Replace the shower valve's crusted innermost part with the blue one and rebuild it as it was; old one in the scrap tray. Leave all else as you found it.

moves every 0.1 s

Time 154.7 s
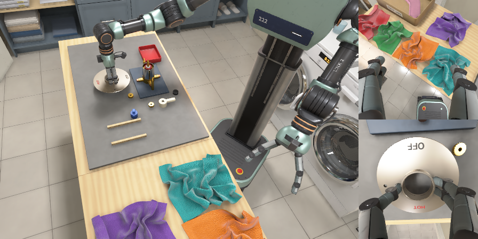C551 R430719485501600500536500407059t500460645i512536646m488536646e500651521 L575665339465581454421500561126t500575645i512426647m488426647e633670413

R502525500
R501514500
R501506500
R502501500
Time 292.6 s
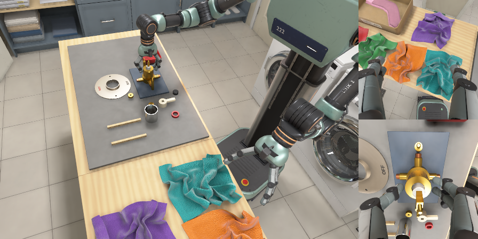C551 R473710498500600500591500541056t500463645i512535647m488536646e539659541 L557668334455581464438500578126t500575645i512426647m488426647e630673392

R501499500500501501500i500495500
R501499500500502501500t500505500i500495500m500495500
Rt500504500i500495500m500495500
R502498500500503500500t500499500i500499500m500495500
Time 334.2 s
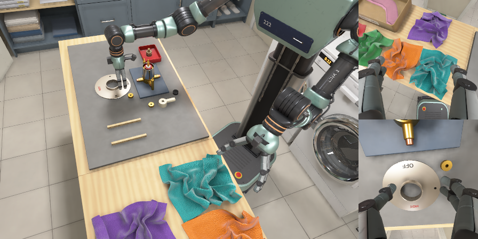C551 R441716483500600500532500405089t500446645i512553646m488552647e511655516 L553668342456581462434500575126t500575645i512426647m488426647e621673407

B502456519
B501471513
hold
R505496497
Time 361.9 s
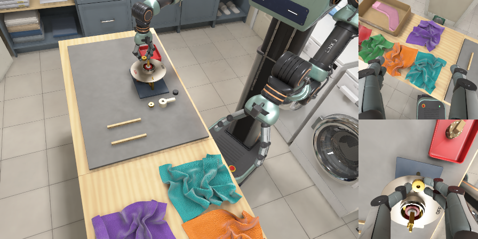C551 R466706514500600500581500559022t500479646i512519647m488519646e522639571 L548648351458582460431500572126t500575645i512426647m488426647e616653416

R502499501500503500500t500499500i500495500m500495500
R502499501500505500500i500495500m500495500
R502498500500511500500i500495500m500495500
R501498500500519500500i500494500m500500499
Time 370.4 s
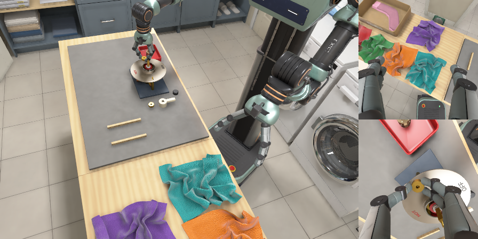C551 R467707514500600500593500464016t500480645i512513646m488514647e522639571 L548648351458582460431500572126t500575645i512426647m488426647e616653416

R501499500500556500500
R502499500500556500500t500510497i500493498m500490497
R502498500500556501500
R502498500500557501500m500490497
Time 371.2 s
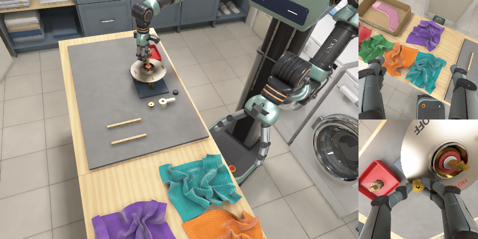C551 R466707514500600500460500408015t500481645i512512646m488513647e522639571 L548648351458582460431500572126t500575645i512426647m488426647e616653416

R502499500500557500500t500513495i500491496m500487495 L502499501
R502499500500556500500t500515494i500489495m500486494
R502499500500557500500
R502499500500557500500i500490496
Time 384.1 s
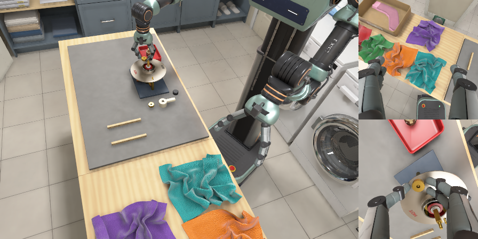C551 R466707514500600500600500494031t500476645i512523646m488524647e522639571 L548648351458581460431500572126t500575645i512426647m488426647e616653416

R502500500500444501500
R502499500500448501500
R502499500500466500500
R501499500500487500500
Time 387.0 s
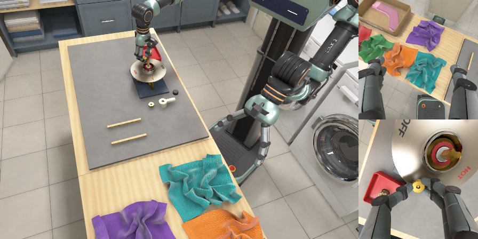C551 R466707514500600500438500422014t500482645i512513646m488513646e522639571 L548648351458582460431500572126t500575645i512426647m488426647e616653416

R502498500500554500500
R502498501500543500500t500515494i500486494m500486494
R502498501500530500500t500516493
R502498501500523500500t500518492i500484493m500484493
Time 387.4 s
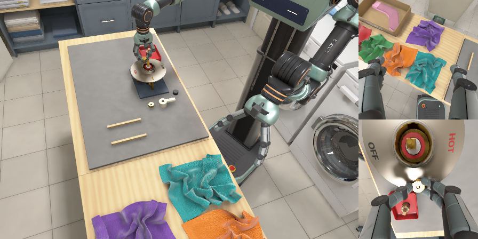C551 R466707514500600500404500472014t500482645i512513646m488513646e522639571 L548648351458582460431500572126t500575645i512426647m488426647e616653416

R502498500500521500500t500521491i500482492m500482492
R502498500500521500500
R502498500500522500500
R502498500500522500500t500515494i500486494m500487494
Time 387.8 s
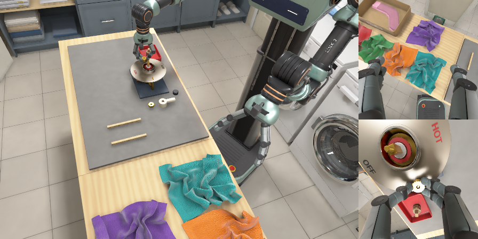C551 R466707514500600500400500503014t500482645i512513646m488513646e522639571 L548648351458581460431500572126t500575645i512426647m488426647e616653416

R502498500500521500500t500516493i500485494m500486494
R502498501500521500500t500515494i500486495
R502498501500521500500t500517493i500484494m500485494
R502498500500521500500t500520491i500483492m500483492
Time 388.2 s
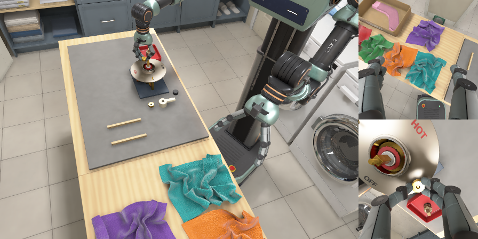C551 R466707514500600500406500533014t500482645i512513646m488513646e522639571 L548648351458582460431500572126t500575645i512426647m488426647e616653416

R502498500500521500500i500482491m500482492
R502498500500521500500
R502498500500521500500i500482492
R502498500500516500500
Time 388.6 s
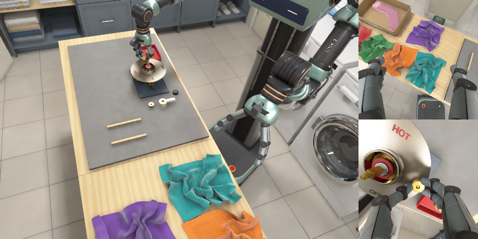C551 R466707514500600500420500559014t500482645i512512646m488513646e522639571 L548648351458582460431500572126t500575645i512426647m488426647e616653416

R502498500500510500500
R502498500500508500500
R502498500500507500500
R502498500500507501500
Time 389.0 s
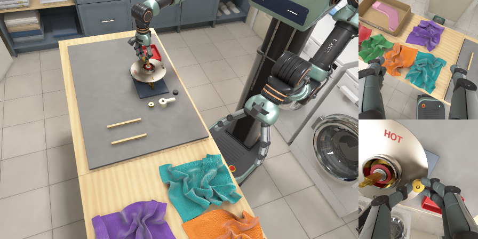C551 R466707514500600500428500569014t500482645i512512646m488513646e522639571 L548648351458582460431500572126t500575645i512426647m488426647e616653416

R502498500500508501500
R502498500500513500500t500518492i500484493m500485493
R502498500500518500500t500520491i500483493m500484493
R502498500500521500500t500521490i500482492m500483492
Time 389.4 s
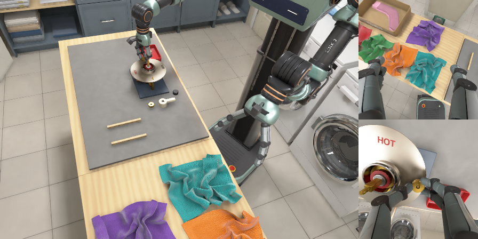C551 R466707514500600500439500579014t500482645i512512646m488513646e522639571 L548648351458582460431500572126t500575645i512426647m488426647e616653416

R502498500500521500500t500518492i500484493m500485494
R502498500500522500500t500520491i500483492m500484493
R502498500500522500500i500482492m500483493
R502498500500522500500
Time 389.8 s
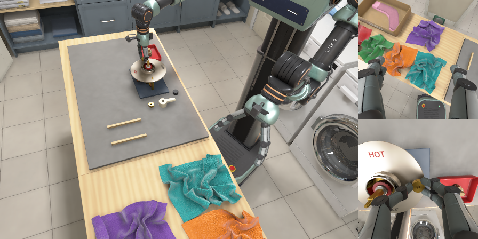C551 R466707514500600500469500595014t500482645i512512646m488513646e522639571 L548648351458582460431500572126t500575645i512426647m488426647e616653416

R502498500500520500500
R502498500500516500500
R502498500500511500500
R502498500500508500500
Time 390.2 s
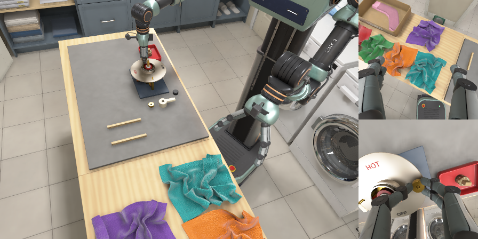C551 R466707514500600500491500600014t500482645i512512646m488513647e522639571 L548648351458582460431500572126t500575645i512426647m488426647e616653416

R502498500500499500500
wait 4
R502499500t500518492i500485493m500485494
Rt500508498i500493498m500494498
Rt500499500i500501500m500501500
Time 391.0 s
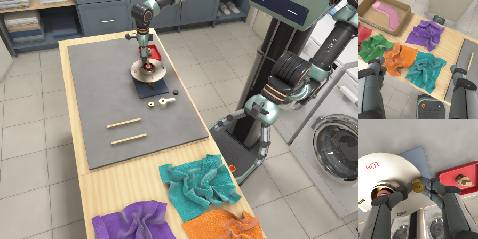C551 R466707514500600501490500600015t500481645i512513646m488513647e522639570 L548648351458581460431500572126t500575645i512426647m488426647e616653416

R502498500t500498500i500502500m500502500
R502496500t500497500i500503500m500503500
R501495500t500496500i500503500m500503500
R501493500t500489500i500513500m500514500
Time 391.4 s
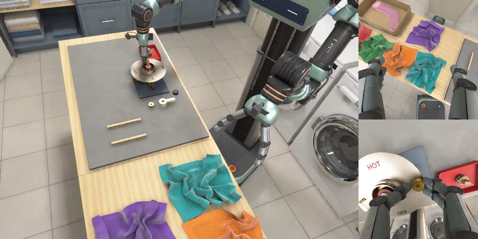C551 R466706514501600500490500600023t500477645i512517647m488517647e522639571 L548648351458582460431500572126t500575645i512426647m488426647e616653416

R501491500t500487500i500520499m500517500
R502489501t500491500i500516499
R502486501i500508500
R501482500
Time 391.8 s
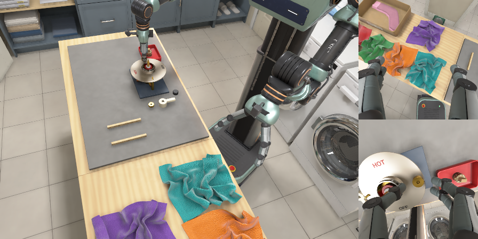C551 R467702514500600500490500600049t500467645i512533646m488532647e520636573 L548648351458581460431500572126t500575645i512426647m488426647e616653416

R501479500
R502478497500494500500
R503480494500485500500
R504481488500474500500
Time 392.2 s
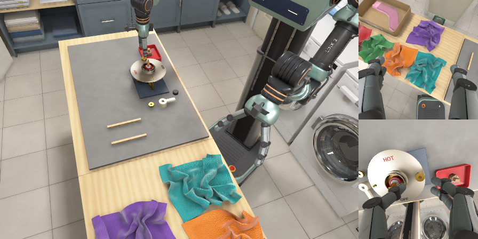C551 R467694513500600501477500597050t500467645i512533647m488533647e517632575 L548648351458581460431500572126t500575645i512426647m488426647e616653416

R505485484500465500500
R506489478500456500500
R507494475500451500500
R509498471500448500500
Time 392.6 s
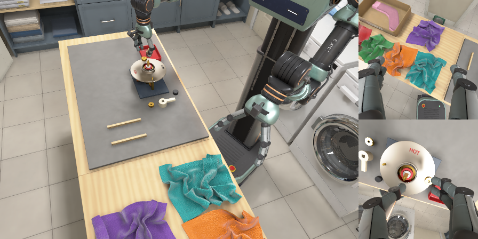C551 R469690503500600500424500565050t500467645i512533647m488533647e518639567 L548648351458582460431500572126t500575645i512426647m488426647e616653416

R509501468500449500500
R510505465500448500500
R510507463500448500500
R510509463500449500500
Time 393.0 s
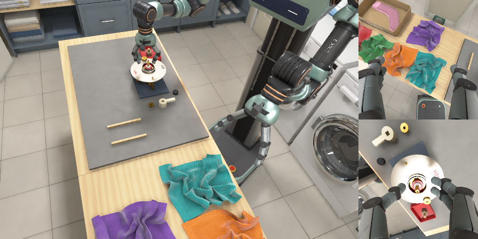C551 R472693489500600500400500497050t500467645i512533647m488533647e524651548 L548648351458582460431500572126t500575645i512426647m488426647e616653416

R510511462500448500500
R510513462500447500500
R510514463500448500500
R510516464499448500500
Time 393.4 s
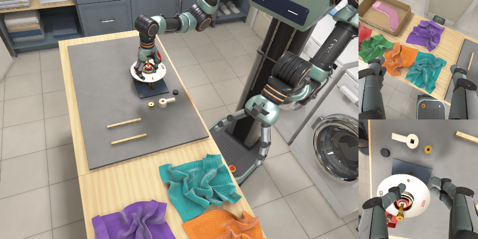C551 R476699473501600500429501430050t500467645i512533647m488533647e530657529 L548648351458581460431500572126t500575645i512426647m488426647e616653416

R510518466499447501500
R508519471499449501500
R507520474500450500500
R505522478500454500500
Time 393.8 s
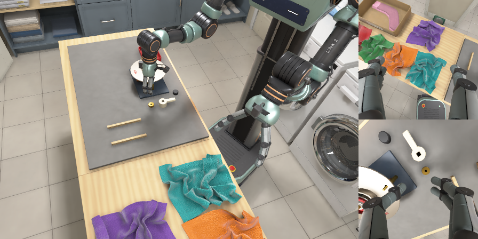C551 R478707460501600500494500400050t500467645i512533647m488533647e536658516 L548648351458581460431500572126t500575645i512426647m488426647e616653416

R505524482500458501500
R504523487499468501500
R504521491499478500500
R502518497500489500500
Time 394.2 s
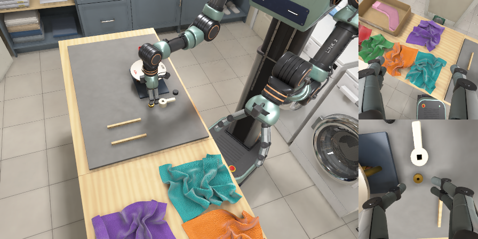C551 R479716455500600500532500405050t500467645i512533647m488533647e537657510 L548648351458582460431500572126t500575645i512426647m488426647e616653416

R501515500
R500508500
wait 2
R501499501
hold
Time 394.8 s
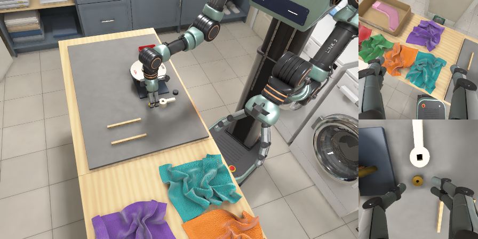C551 R479720455500600500535500406050t500467645i512533647m488533647e537657509 L548648351458581460431500572126t500575645i512426647m488426647e616653416

hold
hold
R500499501
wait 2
R501499501
hold
R501501501t500505500i500495500m500494500
R501503501
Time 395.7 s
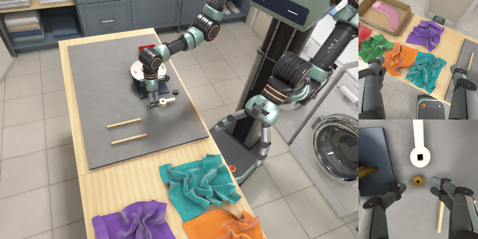C551 R479721455500600500535500406046t500468645i512531647m488531647e537657510 L548648351458581460431500572126t500575645i512426647m488426647e616653416

R501505501i500495500
R501507501t500505500i500495500m500494500
R501509501t500505500i500495500m500494500
R501510501t500505500i500495500m500494500
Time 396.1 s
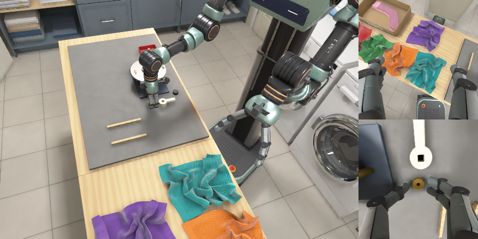C551 R479725455500600500535500406033t500474645i512526647m488524647e537657509 L548648351458581460431500572126t500575645i512426647m488426647e616653416

R500509501t500505500i500495500m500494500
R500507501t500505500i500495500m500494500
R500504500t500505500i500495500m500494500
Rt500505500i500495500m500494500
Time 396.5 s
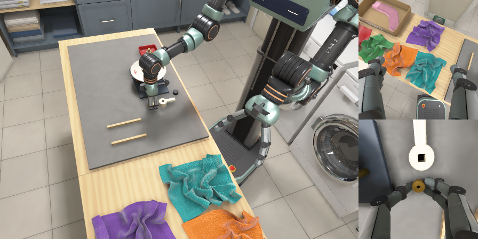C551 R479727455500600500535500406023t500479645i512521647m488518647e537657509 L548648351458581460431500572126t500575645i512426647m488426647e616653416

Rt500505500i500495500m500494500
Rt500499500i500495500m500494500
Ri500495500m500499499
Rt500505498i500497499m500495498
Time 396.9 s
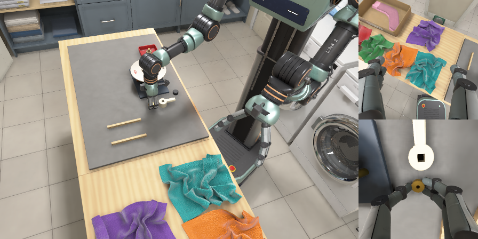C551 R479727455500600500535500406019t500479646i512516647m488514647e537657509 L548648351458581460431500572126t500575645i512426647m488426647e616653416

Rt500516495i500493497m500491496
R501496501t500522491i500489495m500486494
R501491501t500516493i500491496m500488495
R501485501t500515494i500490496m500487495
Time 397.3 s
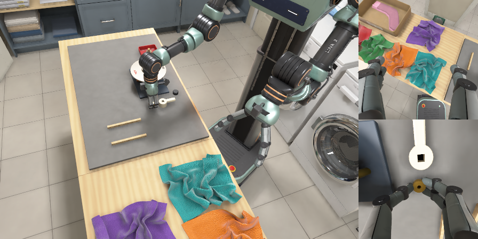C551 R479726455500600500535500406014t500484645i512516646m488514647e537657509 L548648351458582460431500572126t500575645i512426647m488426647e616653416

R501480501i500489496
R501477503500493500500
R500475507500483500500
R500473513500471500500t500515494m500486495
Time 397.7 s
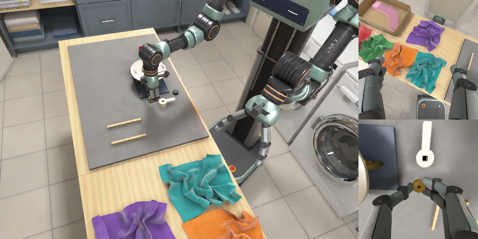C551 R479717456500600500545500411014t500484645i512516646m488514647e538657511 L548648351458582460431500572126t500575645i512426647m488426647e616653416

R500474519500461500500t500517493i500487495m500484494
R500474524500454500500t500519491i500485494m500483493
R501476527500453500500t500520491m500482493
R500478528500452500500i500485494
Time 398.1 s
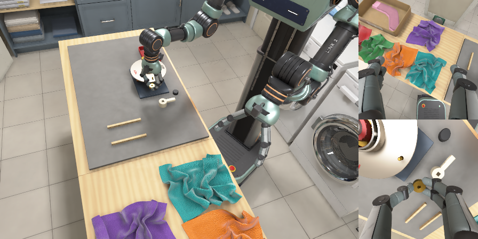C551 R479706467500600500592500460014t500484645i512515646m488514647e537659520 L548648351458581460431500572126t500575645i512426647m488426647e616653416

R500482529500452500500m500482492
R500486528500452500500
R501492525501453500500
R501496521501457500500
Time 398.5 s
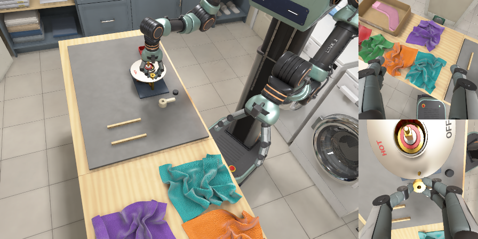C551 R479701477500600500596500527014t500484645i512515646m488514647e535659532 L548648351458581460431500572126t500575645i512426647m488426647e616653416

R500499516500463500500
R500500509500476500500
R501501504500489500500
hold
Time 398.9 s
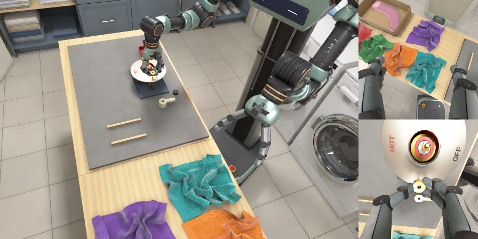C551 R479702481500600500585500553014t500484645i512515646m488514647e534658537 L548648351458581460431500572126t500575645i512426647m488426647e616653416

R501499500
hold
hold
R501501500
R501503500
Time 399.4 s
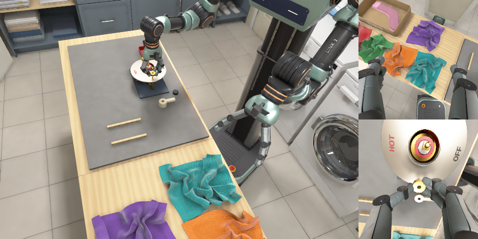C551 R479702481500600500585500553014t500484645i512515646m488514647e534658537 L548648351458581460431500572126t500575645i512426647m488426647e616653416

R501505500
R501506500
R501506500500499500500
R501505501
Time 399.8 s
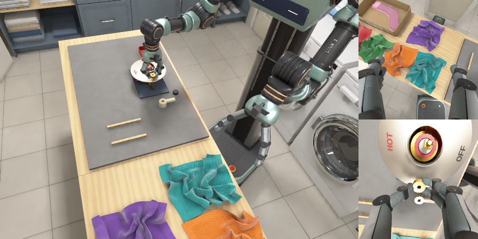C551 R479705480500600500584500554014t500484645i512515646m488514647e535658536 L548648351458581460431500572126t500575645i512426647m488426647e616653416

R501505501
R501505501500501500500
R501503501500506500500
R501501501500512500500
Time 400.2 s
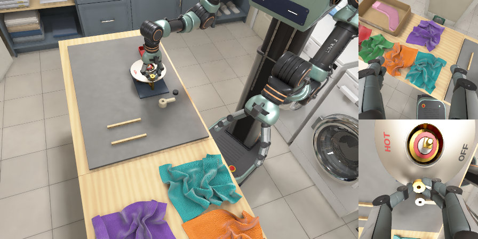C551 R479707480500600500587500549014t500483645i512515646m488513646e535658536 L548648351458582460431500572126t500575645i512426647m488426647e616653416

R501500501500522500500
R501500501500532500500
R501501502500543500500
R501500502500550500500
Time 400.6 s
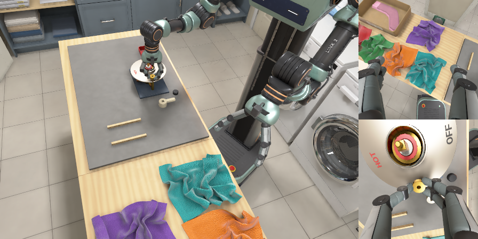C551 R479707481500600500600500501014t500483645i512515646m488513646e535658536 L548648351458582460431500572126t500575645i512426647m488426647e616653416

R502500502500555500500
R502500502500554500500
R502500502500556500500
R502500502500554500500
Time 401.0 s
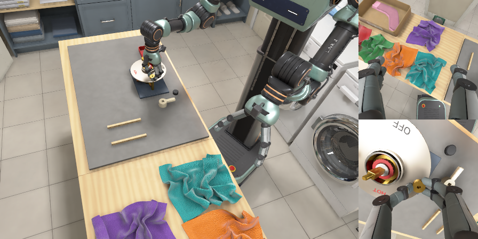C551 R479707481500600500579500438014t500483645i512515646m488513646e535658537 L548648351458582460431500572126t500575645i512426647m488426647e616653416

R502500502500555500500
R502500501500554500500
R503500501500554500500
R503500501500555500500
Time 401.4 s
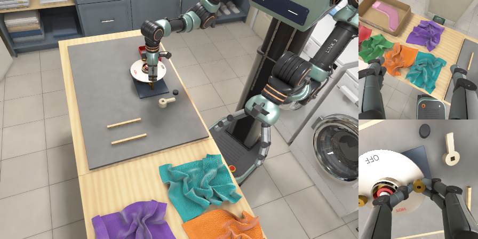C551 R479707481499600500512500401014t500483645i512515646m488513647e536658537 L548648351458581460431500572126t500575645i512426647m488426647e616653416

R503501501500554499500
R503500501500554499500
R503500501500556500500
R503500500500555500500
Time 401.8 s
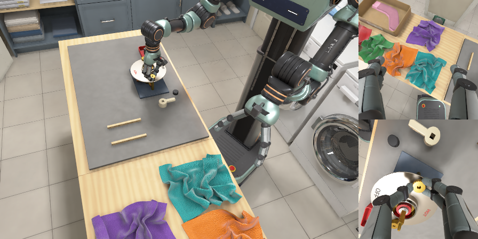C551 R479707481499600500432499427014t500484645i512515646m488514647e536659537 L548648351458582460431500572126t500575645i512426647m488426647e616653416

R502500500500555500500
R502500500500555499500
R502500500500555500500
R502501500500556500500
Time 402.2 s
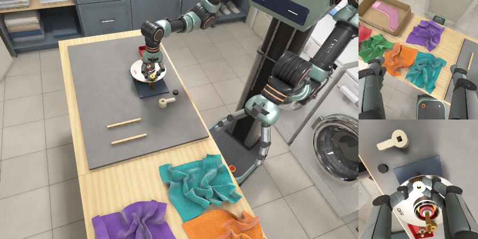C551 R480707481499600500400500497014t500483645i512515646m488514647e536659537 L548648351458581460431500572126t500575645i512426647m488426647e616653416

R502500500500554500500
R502500500499554500500
R502500500499555500500
R501500500500555500500
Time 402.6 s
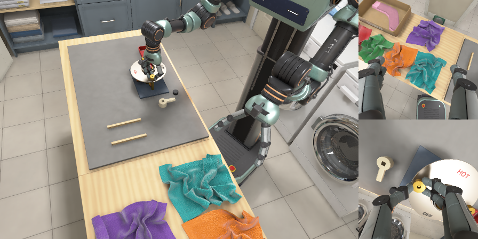C551 R480707481499600500427500568014t500483645i512515646m488513646e536659537 L548648351458582460431500572126t500575645i512426647m488426647e616653416

R501499500500556499500
R501498500500554500500
R501497500500554500500
R501496500500555500500
